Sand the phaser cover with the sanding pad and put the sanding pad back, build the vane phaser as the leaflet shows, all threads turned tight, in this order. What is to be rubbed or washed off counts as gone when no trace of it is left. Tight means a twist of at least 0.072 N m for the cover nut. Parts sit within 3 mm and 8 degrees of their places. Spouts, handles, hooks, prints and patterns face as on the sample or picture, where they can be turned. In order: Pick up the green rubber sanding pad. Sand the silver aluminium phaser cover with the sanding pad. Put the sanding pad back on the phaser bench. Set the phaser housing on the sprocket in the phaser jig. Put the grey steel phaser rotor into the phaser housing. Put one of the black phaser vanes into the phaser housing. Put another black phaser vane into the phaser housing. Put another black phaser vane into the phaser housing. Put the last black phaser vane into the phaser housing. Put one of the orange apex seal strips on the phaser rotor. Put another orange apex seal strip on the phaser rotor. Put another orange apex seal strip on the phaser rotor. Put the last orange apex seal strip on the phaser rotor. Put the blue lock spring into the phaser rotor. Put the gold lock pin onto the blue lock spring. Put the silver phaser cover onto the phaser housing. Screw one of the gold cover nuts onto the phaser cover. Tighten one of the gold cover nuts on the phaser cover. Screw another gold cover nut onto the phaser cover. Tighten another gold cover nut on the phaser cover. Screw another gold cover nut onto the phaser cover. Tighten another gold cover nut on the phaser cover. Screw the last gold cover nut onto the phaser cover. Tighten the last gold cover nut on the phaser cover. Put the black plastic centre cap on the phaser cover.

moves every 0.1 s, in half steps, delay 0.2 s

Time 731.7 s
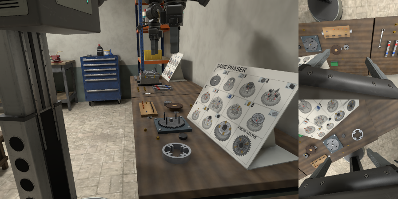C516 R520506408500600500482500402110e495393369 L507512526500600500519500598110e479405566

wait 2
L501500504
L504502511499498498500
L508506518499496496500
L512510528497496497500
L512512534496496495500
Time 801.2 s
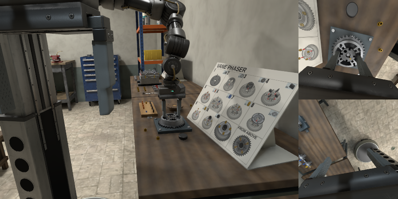C516 R473517300500600500400500510110e427427267 L521575446500600500401500490053e528465493

L462486574e491498579
L451496593e479514600
L446500603
L448500602
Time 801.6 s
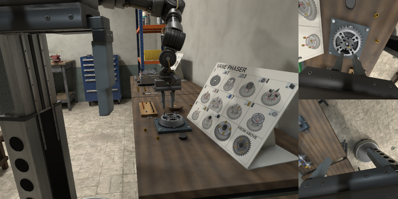C516 R473517300500600500400500510110e427427267 L517568455500600500401500489020e529461502

L450504595e457516603
L458512580e452524595
L468526562
L482536540
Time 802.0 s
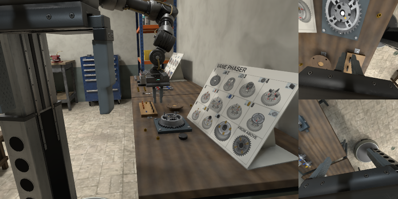C516 R473517300500600500400500510110e427427267 L507569475500600500401500490019e522463523

L492536520500498500500
L496528506
L500516500
hold
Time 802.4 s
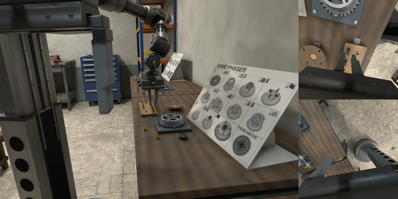C516 R472517300500600500400500510110e427427267 L502575484500600500401500489019e515468533

L500500500
hold
hold
L500508500
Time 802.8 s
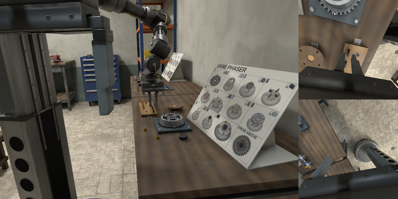C516 R473517300500600500400500510110e427427267 L502577484500600500401500489019e515470533

L500518500
L500524500
L500522500
L500514500
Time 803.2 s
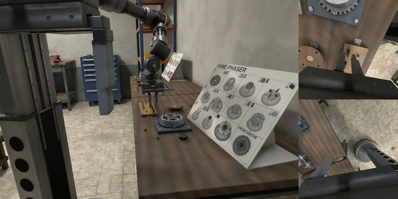C516 R473517300500600500400500510110e427427267 L502578484500600500401500489019e514471533

hold
hold
L498500501500500500481
hold
